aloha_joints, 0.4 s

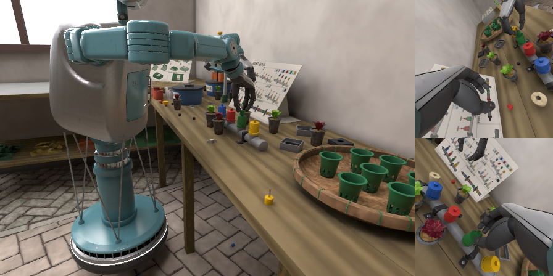R joints 106 36 -94 99 -104 52 -155, 584 -75 877, 0 0 -100, 72 69 0, 18, tips 15 30 124, 24 64 125, 6 63 125. L joints 113 56 -96 102 89 -54 10, 584 221 919, 0 0 -100, -80 61 0, 32, tips 15 -24 124, 23 -70 125, 7 -70 125. Torso joints 186. Base. Camera 585 -961 1078, -14 93 -34, 99 15 1
[1.973, 0.984, -1.673, 1.786, 1.555, -0.942, 0.182, 0.33, 0.015, -0.024, 0.124, 0.023, -0.070, 0.125, 0.007, -0.070, 0.125, 1.846, 0.627, -1.644, 1.732, -1.811, 0.906, -2.706, 0.19, 0.015, 0.030, 0.124, 0.024, 0.064, 0.125, 0.006, 0.063, 0.125, 0.186, 0.000, 0.000, 0.000]

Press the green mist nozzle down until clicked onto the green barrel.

[1.973, 0.984, -1.673, 1.786, 1.555, -0.942, 0.182, 0.33, 0.015, -0.023, 0.124, 0.023, -0.070, 0.125, 0.007, -0.070, 0.125, 1.846, 0.627, -1.644, 1.732, -1.811, 0.907, -2.705, 0.06, 0.015, 0.038, 0.122, 0.023, 0.059, 0.124, 0.006, 0.057, 0.124, 0.186, 0.000, 0.000, 0.000]
